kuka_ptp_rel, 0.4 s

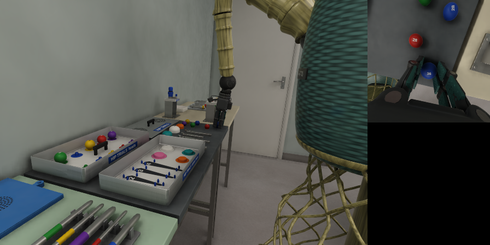R joints 133 25 -36 132 -58 18 27, 408 -543 26, 13 -2 -99, -16 -99 0, 33. Torso joints 705. Base. Camera 403 613 320, 17 -95 -25, -98 -18 4

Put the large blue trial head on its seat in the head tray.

PTP_REL {A1 7.85, A2 0.96, A3 -1.21, A4 1.78, A5 -4.03, A6 -5.94, A7 1.90}
GRIP(30.7)
